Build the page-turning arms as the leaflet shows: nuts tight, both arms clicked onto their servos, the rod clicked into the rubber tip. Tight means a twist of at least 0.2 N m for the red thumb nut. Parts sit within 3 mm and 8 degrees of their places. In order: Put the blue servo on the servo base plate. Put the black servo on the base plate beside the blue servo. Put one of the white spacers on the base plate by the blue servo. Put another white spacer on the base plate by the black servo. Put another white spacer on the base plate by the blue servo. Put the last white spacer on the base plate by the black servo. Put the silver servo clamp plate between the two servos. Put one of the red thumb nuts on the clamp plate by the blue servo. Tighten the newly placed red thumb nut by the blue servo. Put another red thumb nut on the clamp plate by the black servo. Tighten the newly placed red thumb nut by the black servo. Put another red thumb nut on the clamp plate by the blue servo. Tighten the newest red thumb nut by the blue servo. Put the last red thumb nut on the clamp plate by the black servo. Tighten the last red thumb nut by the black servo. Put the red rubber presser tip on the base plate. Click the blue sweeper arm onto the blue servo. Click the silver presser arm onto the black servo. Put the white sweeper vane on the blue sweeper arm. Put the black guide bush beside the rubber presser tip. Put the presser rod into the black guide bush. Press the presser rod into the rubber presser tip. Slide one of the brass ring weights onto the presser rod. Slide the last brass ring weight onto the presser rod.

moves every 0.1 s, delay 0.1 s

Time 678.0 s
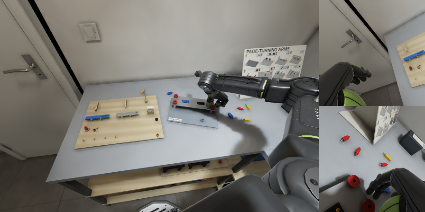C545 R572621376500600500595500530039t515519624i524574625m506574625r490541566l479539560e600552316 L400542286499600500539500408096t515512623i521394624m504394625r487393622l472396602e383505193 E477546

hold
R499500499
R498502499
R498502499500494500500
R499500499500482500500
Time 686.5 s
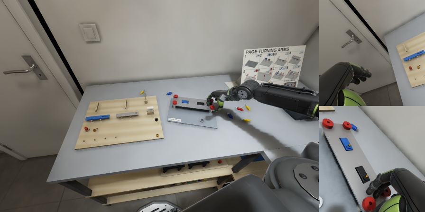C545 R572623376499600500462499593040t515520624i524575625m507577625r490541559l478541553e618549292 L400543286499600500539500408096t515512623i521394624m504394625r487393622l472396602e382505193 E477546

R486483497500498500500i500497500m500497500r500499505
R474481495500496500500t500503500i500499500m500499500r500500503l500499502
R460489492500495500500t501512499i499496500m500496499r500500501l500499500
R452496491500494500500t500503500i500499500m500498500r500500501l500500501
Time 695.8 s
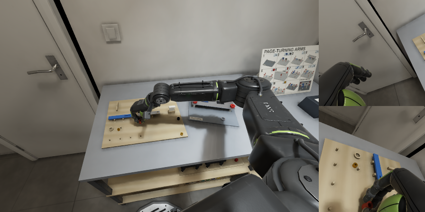C545 R477621352499600501406499534005t515536625i524557626m506556625r490542557l478542552e574560331 L400544286499600500540500408096t515512623i521394624m504394625r487393622l472396602e383506192 E477546

R552499505500494500500
R552499505500494499500
R552499505500494499500
R551499505500494500500
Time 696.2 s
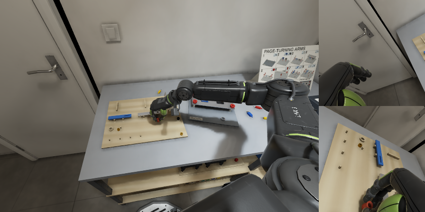C545 R499621354499600500403499525005t515536625i524557626m506556625r490542557l478542552e591558322 L400544286499600500539500408096t515512623i521394624m504394625r487393622l472396602e382506192 E477546

R550499505500494500500
R550499505500494499500
R552500505499494499500
R552499505500494500500
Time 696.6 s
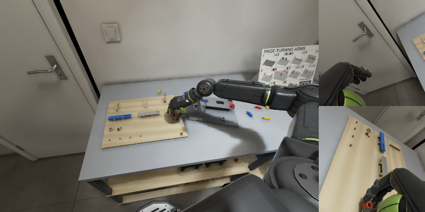C545 R521621357499600501401499517005t515536625i524557626m506556625r490542557l478542552e604556312 L400544286499600500539500408096t515512623i521394624m504394625r487393622l472396602e382505193 E477546

R552499505500494500500
R551499505500494499500
R549499505500494499500
R548499505500494500500
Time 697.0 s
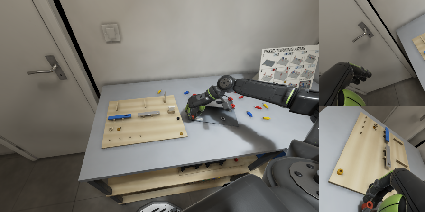C545 R544621359499600500400499508005t515536625i524557626m506556625r490542557l478542552e611553303 L400544286499600500539500408096t515512623i521394624m504394625r487393622l472396602e382505193 E477546

R548499505500494500500
R547499505500494499500
R547499505500494499500
R548499504500494499500
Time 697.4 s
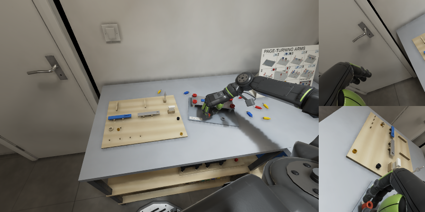C545 R565621362499600501400499499005t515536625i524557626m506556625r490542557l478542552e614552299 L400544286499600500539500408096t515512623i521394624m504394625r487393622l472396602e382505193 E477546

R544502504500495499500
R536507503500495500500
R524510502
R510510501500499499500e497502506
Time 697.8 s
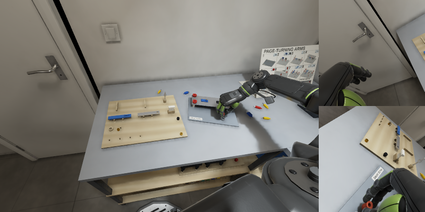C545 R584622364499600501400499491005t515536625i524557626m506556625r490542557l478542552e614553299 L400544286499600500539500408096t515512623i521394624m504394625r487393622l472396602e382505193 E477546

R501507500e498500505
Re499500502
hold
hold
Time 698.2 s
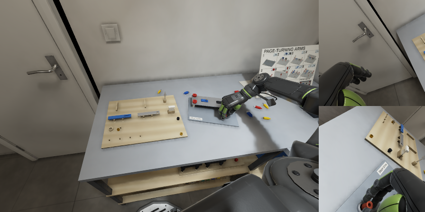C545 R587626364499600501400500490005t515536625i524557626m506556625r490542557l478542552e613553301 L400544286499600500540500408096t515512623i521394624m504394625r487393622l472396602e382505193 E477546

R500499499
R500500499
R499501500499500500500
R498502501498500500500
R497502501498500499500
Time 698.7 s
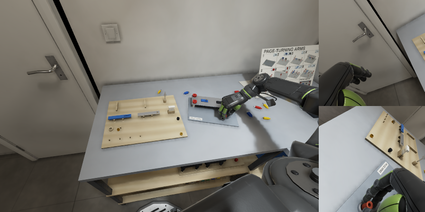C545 R587626364500600500400500490005t515536625i524557626m506556625r490542557l478542552e612554301 L400544286499600500540500408096t515512623i521394624m504394625r487393622l472396602e382505193 E477546

R498501500
R499500500499500500500
hold
hold
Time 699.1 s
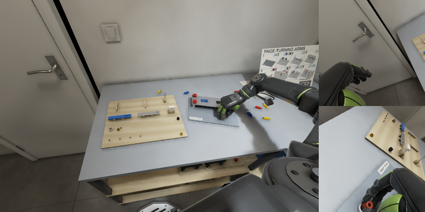C545 R586627365500600498400500490005t515536625i524557626m506556625r490542557l478542552e611555303 L400544286499600500539500408096t515512623i521394624m504394625r487393622l472396602e382505193 E477546

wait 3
R499498499
R498498499
hold
hold
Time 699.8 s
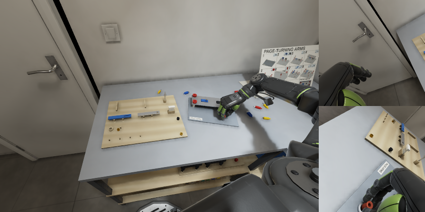C545 R586627365500600497400500490005t515536625i524557626m506556625r490542557l478542552e611555303 L400544286499600500540500408096t515512623i521394624m504394625r487393622l472396602e382505193 E477546

hold
R500499500501500500500t499508497r500501500
R501500500
R500501499
hold
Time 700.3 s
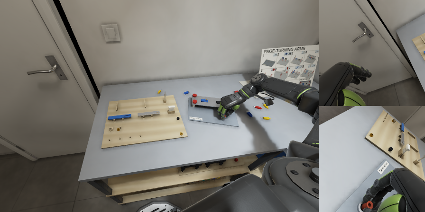C545 R586628365500600498400500490005t514536624i524557626m506556626r490542557l478542552e611555303 L400544286499600500540500408096t515512623i521394624m504394625r487393622l472396602e382505193 E477546

R499500499
R500501499
R500503499
R499504500
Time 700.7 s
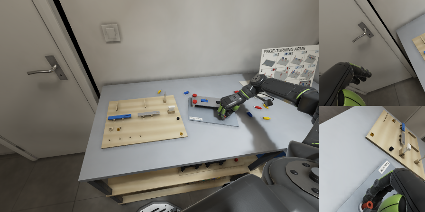C545 R586629365500600498400500490005t514536624i524556626m506556626r490542557l478542552e611555303 L400544286499600500540500408096t515512623i521394624m504394625r487393622l472396602e382505193 E477546

hold
R500500499
Rt501507498i498495498
hold
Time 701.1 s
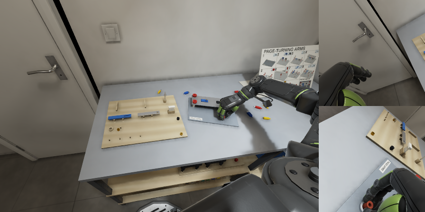C545 R586630365500600498400500490005t514536624i524556626m506556626r490542557l478542552e611555303 L400544286499600500540500408096t515512623i521394624m504394625r487393622l472396602e382505193 E477546

Rt501506499i499496499m500497499
Rt500502500i500499500m500499500
Rt500499500i501501500m500501500
Rt500497500i500503500m500504500
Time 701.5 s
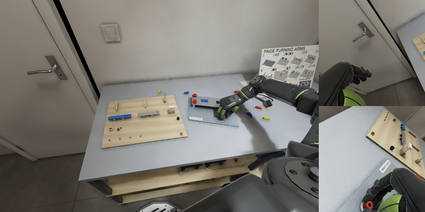C545 R586630365500600498400500490006t514535625i524557626m506556626r490542557l478542552e611555303 L400544286499600500540500408096t515512623i521394624m504394625r487393622l472396602e382505193 E477546

Rt500495500i500505500m500506500
Rt500491500i500511500m500512500r500498503l500499502
Rt500494500i500508500m500508500r500498504l501497503
Rr500497504l500499503
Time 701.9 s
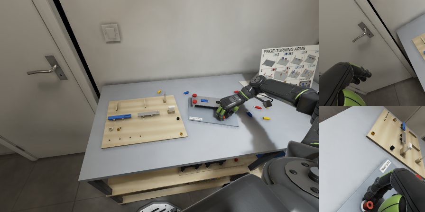C545 R586630365500600498400500490021t514528625i524565626m506565626r490541559l478541553e611555303 L400544286499600500540500408096t515512623i521394624m504394625r487393622l472396602e382505193 E477546

Rr500498503
Rr500500502l500500502
R498497500r500500502
R492487500500503500500t501500500r500500502
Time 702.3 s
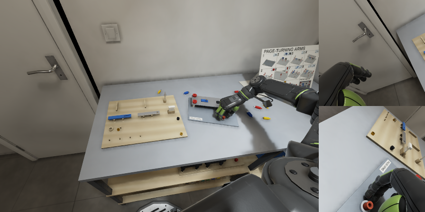C545 R586630365500600498400500490025t514527625i524567626m506567626r490539563l478540556e611555303 L400544286499600500540500408096t515512623i521394624m504394625r487393622l472396602e382505193 E477546

R485477501500507500500t501499500m500501500r500500502l500500502
R477478502501512500500
R470485502500516500500i500501500r500501501
R466488502500517500500t500499500r500501501l501500501
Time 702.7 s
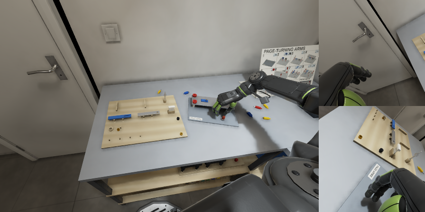C545 R579622366500600498400500504027t515526625i524567626m506568626r490539565l478539558e613553300 L400544286499600500539500408096t515512623i521394624m504394625r487393622l472396602e382505193 E477546

R464488503500518500500t500499500i500501500m500501500l501500501
R461487503500518500500
R458486504500518500500t500499500i500501500m500501500
R458486504501518500500
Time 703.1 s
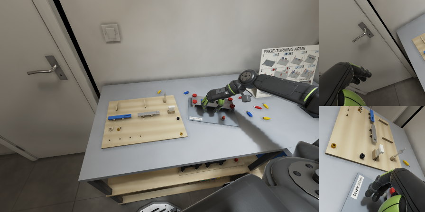C545 R563618367500600498405501530028t515525625i524568626m506569626r490540566l479539559e615551298 L400544286499600500540500408096t515512623i521394624m504394625r487393622l472396602e382505193 E477546

R459486503501518500500
R462487503500518501500
R465488503500517501500
R467489502500517500500e492499513
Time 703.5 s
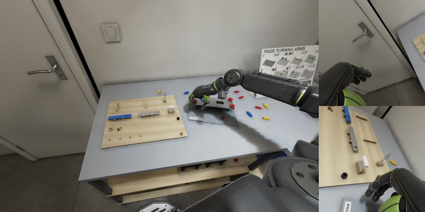C545 R545612369499600498416500554030t515524625i524569626m506569626r490540566l479539559e613551300 L400544286499600500540500408096t515512623i521394624m504394625r487393622l472396602e382505193 E477546

R468490502500517500500e490499515
R479492502501511501500e493499510
hold
R500498499500501500500
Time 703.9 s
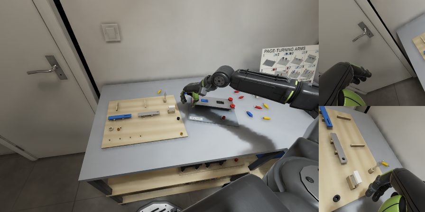C545 R535609370498600499428499569030t515524625i524569626m506569626r490540566l479539559e610551305 L400544286499600500539500408096t515512623i521394624m504394625r487393622l472396602e382505193 E477546

hold
hold
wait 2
R501500499
hold
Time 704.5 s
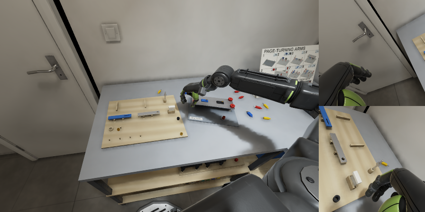C545 R535609370499600499428500569030t515524625i524569626m506569626r490540566l479539559e610551305 L400544286499600500539500408096t515512623i521394624m504394625r487393622l472396602e382505193 E477546

hold
R500500499
hold
hold
B501503505
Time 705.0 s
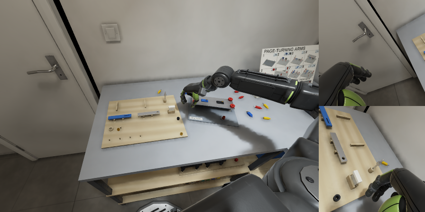C545 R535609370499600499428500570030t515524625i524569626m506569626r490540566l479539559e610551305 L400544286499600500540500408096t515512623i521394624m504394625r487393622l472396602e382505193 E477546

B505513519
B509525536
B511534550
B512538555
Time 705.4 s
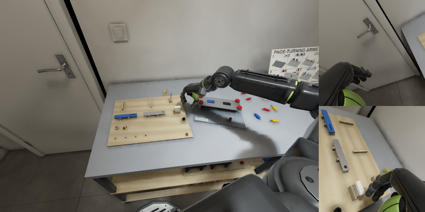C545 R534609370498600499428499570030t515524625i524569626m506569626r490540566l479539559e607551305 L399543286498600500539501408096t515512623i521394624m504394625r487393622l472396602e379506192 E477546

B512535551
B509526538
B504513520
hold
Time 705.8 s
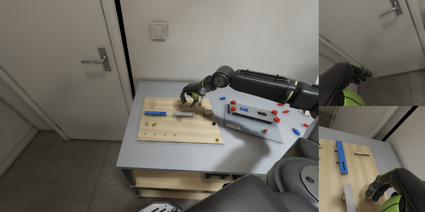C545 R536609370499600499428500569030t515524625i524569626m506569626r490540566l479539559e613551305 L400544286500600500539500408096t515512623i521394624m504394625r487393622l472396602e385506193 E477546

hold
hold
hold
hold
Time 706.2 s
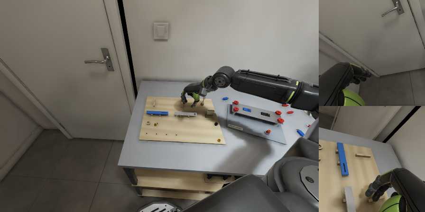C545 R535609370498600499428500570030t515524625i524569626m506569626r490540566l479539559e609551305 L400543286498600500539501408096t515512623i521394624m504394625r487393622l472396602e381505193 E477546

hold
hold
hold
R486502500500508500500
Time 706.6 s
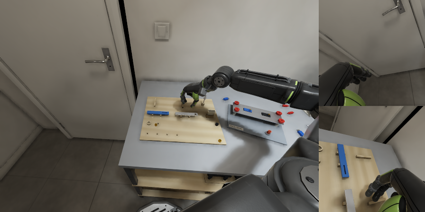C545 R535609370499600499428500569030t515524625i524569626m506569626r490540566l479539559e610551305 L400544286499600500540500408096t515512623i521394624m504394625r487393622l472396602e383505193 E477546

R470504501500515500500
R463505501500517499500
R464504502501518499500
R462504502501519500500
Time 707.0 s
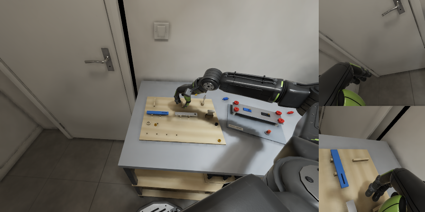C545 R525611370499600499441501581030t515524625i524569626m506569626r490540566l479539559e604553312 L400544286499600500540500408096t515512623i521394624m504394625r487393622l472396602e382505193 E477546

R460505501501519500500
R458506501501518500500
R457506502500518500500e453509528
R459505502500518500500e453508524
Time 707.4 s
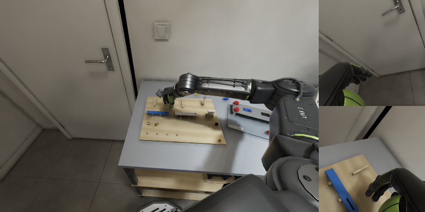C545 R508614371499600500466500594030t515524625i524569626m506569626r490540566l479539559e589558324 L400544286499600500540500408096t515512623i521394624m504394625r487393622l472396602e382505193 E477546

R463504501501518500500e454508519
R466505500500518500500e454508515
R468506501500517499500e453508512
R477512501500513499500e463509507
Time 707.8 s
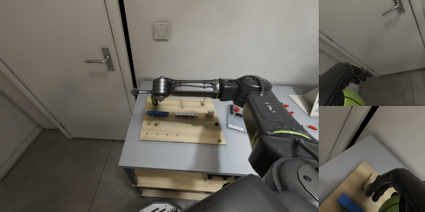C545 R491616372499600500493500600030t515524625i524569626m506569626r490540566l479539559e569561333 L400544286499600500540500408096t515512623i521394624m504394625r487393622l472396602e383505192 E477546

R487518500501507500500
R495513499501503500500
hold
hold
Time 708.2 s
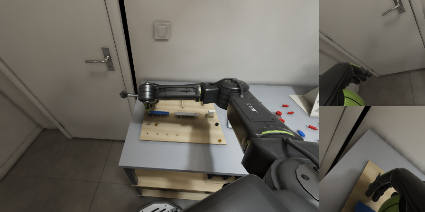C545 R484622373500600500506500600030t515524625i524569626m506569626r490540566l479539559e558565334 L400544286499600500540500408096t515512623i521394624m504394625r487393622l472396602e383505192 E477546

hold
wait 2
R501499500
R502498501
hold
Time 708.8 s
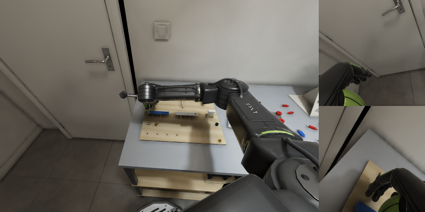C545 R484622373500600500506500600030t515524625i524569626m506569626r490540566l479539559e558565334 L400544286499600500539500408096t515512623i521394624m504394625r487393622l472396602e383505192 E477546

hold
hold
R500508498
R499515498500500501500
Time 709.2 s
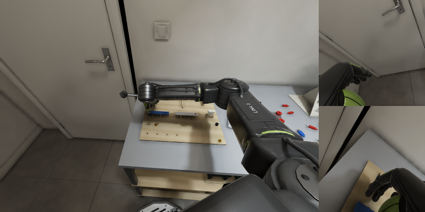C545 R484622373500600500506500600030t515524625i524569626m506569626r490540566l479539559e558565334 L400544286499600500540500408096t515512623i521394624m504394625r487393622l472396602e383505192 E477546

R499516498
R500511499
R501505499
L501499499
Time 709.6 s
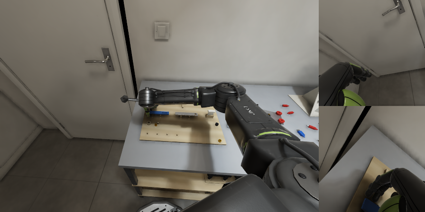C545 R483629373499600500506500600030t515524625i524569626m506569626r490540566l479539559e557568333 L400544286499600500540500408096t515512623i521394624m504394625r487393622l472396602e383505192 E477546

hold
Rt500506500i500493500m500494500
hold
R501499500i500493500m500494500
Rt500505500i500493500m500494500
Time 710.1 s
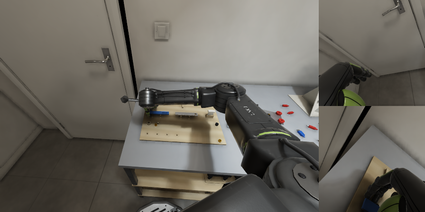C545 R483629373499600500506500600019t515529625i524563626m506564626r490540566l479539559e557568333 L400544286499600500539500408096t515512623i521394624m504394625r487393622l472396602e383506192 E477546

Rt500499500i500493500m500494500
Rt500503499i499497499m500498499
Rt501510497i499496498m500497498r500500499l500500499
Rt502517495i498496497m500496497r500500497l500500497
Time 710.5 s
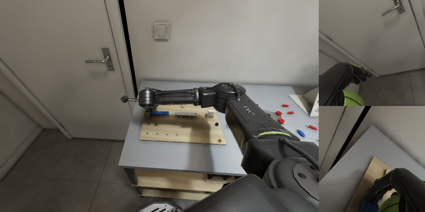C545 R483629373499600500506500600017t515528625i524559626m506561626r490540566l479539559e557568333 L400544286499600500540500408096t515512623i521394624m504394625r487393622l472396602e383506192 E477546

Rt502517495i499494498m500494497
Ri499492498m500493497r500500497
Rr500500497l501501498
Ri498491497l501501498
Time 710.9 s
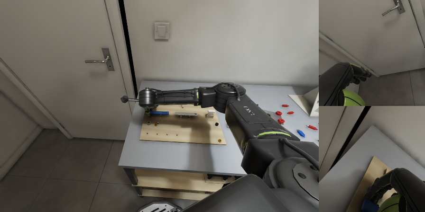C545 R483629373499600500506500600015t515531624i524561626m506562626r490540562l479540556e557568333 L400544286499600500540500408096t515512623i521394624m504394625r487393622l472396602e383506192 E477546

Rr500500497l501501498
Rr500501497l500500498
R501497499
R501493500r500501497l500500498
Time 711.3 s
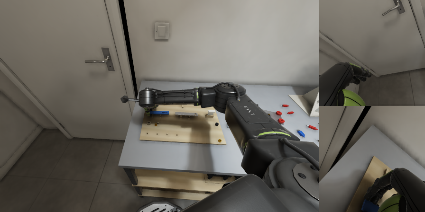C545 R483629373499600500506500600015t515531624i524560626m507561625r490541559l479541553e557568333 L400544286499600500540500408096t515512623i521394624m504394625r487393622l472396602e383506192 E477546

R501486500
R501480499
R501477499r500501499l500501499
R503477499e501486503
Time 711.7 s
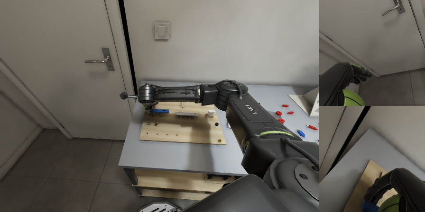C545 R483623373499600500506500600015t515531624i524560626m507561625r490541557l479541552e558566334 L400544286499600500539500408096t515512623i521394624m504394625r487393622l472396602e383506192 E477546

R507479498
R513482496500501500500i499492497r499501499
R520486493499506500500
R527490491499512499500
